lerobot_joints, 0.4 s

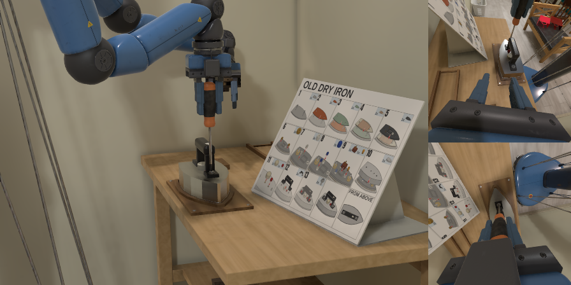R joints -29 12 100 0 -113 120, 445 -16 1019, -1 -1 -100, -100 3 1, 30. L joints 19 34 46 43 -108 59, 542 223 990, -20 -76 -62, -97 26 0, 44. Torso joints 841. Base. Camera 72 -1555 1296, 23 95 -22, 97 -25 -3
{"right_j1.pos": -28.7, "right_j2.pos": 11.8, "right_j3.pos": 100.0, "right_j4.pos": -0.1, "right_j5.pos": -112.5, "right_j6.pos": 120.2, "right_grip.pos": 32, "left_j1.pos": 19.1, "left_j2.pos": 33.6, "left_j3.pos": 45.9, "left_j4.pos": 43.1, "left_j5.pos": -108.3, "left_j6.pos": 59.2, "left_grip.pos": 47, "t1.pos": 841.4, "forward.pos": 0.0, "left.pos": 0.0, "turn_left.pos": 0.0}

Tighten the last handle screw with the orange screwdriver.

{"right_j1.pos": -29.2, "right_j2.pos": 11.7, "right_j3.pos": 100.3, "right_j4.pos": -0.9, "right_j5.pos": -112.3, "right_j6.pos": 69.7, "right_grip.pos": 1, "left_j1.pos": 19.1, "left_j2.pos": 33.4, "left_j3.pos": 46.1, "left_j4.pos": 43.1, "left_j5.pos": -108.3, "left_j6.pos": 59.2, "left_grip.pos": 47, "t1.pos": 841.5, "forward.pos": 0.0, "left.pos": 0.0, "turn_left.pos": 0.0}
